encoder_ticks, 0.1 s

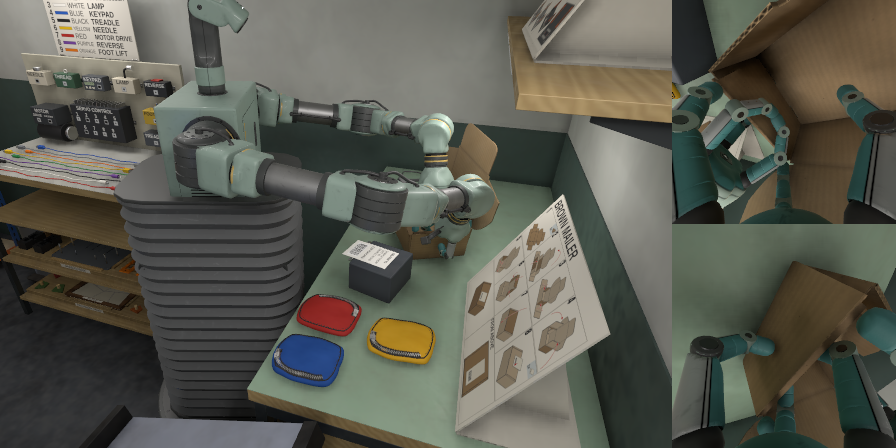R joints 86 27 -101 69 -76 70 93, 584 -59 48, -8 56 -82, -11 81 57, 9, tips 0 -20 131, 6 6 133, -6 6 133. L joints 80 13 -76 75 -124 95 128, 580 -31 85, 5 -34 -94, -12 93 -34, 139, tips 0 72 147, 69 -40 144, -69 -41 145. Torso joints 309. Base. Camera 304 -1028 645, 1 87 -49, 100 -1 1
3031,2351,900,2835,1188,2848,3106,9,0,-20,131,6,6,133,-6,6,133,2958,2198,1178,2897,639,3129,3506,139,0,72,147,69,-40,144,-69,-41,145,309,0,0,2048

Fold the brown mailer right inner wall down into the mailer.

3025,2350,902,2830,1191,2847,3100,0,0,-17,131,1,0,128,-2,1,129,2958,2197,1177,2895,639,3130,3505,132,0,73,147,64,-37,147,-63,-37,147,309,0,0,2048
